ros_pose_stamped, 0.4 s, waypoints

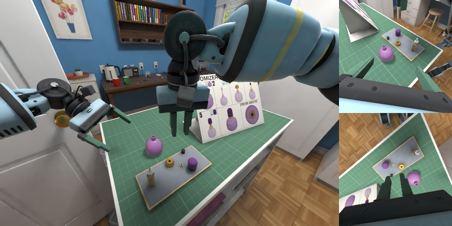R 479 -90 177, 0 -1 -100, 0 100 -1, 24. L 569 98 123, -23 -75 -62, -87 45 -22, 110. Base. Camera 245 -17 372, 85 -16 -50, -18 -98 0
right_pose: {position: {x: 0.4792, y: -0.0897, z: 0.1766}, orientation: {x: 0.000, y: 1.000, z: -0.004, w: 0.002}}
right_gripper: {position: 0.0240}
left_pose: {position: {x: 0.5693, y: 0.0982, z: 0.1233}, orientation: {x: 0.427, y: -0.794, z: 0.303, w: 0.310}}
left_gripper: {position: 0.1100}
base: {forward: 0.0000, left: 0.0000, turn_left: 0.000}

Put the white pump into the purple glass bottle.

right_pose: {position: {x: 0.4537, y: -0.0114, z: 0.1397}, orientation: {x: 0.000, y: 1.000, z: -0.002, w: 0.001}}
left_pose: {position: {x: 0.5774, y: 0.0569, z: 0.0773}, orientation: {x: 0.547, y: -0.619, z: 0.397, w: 0.400}}
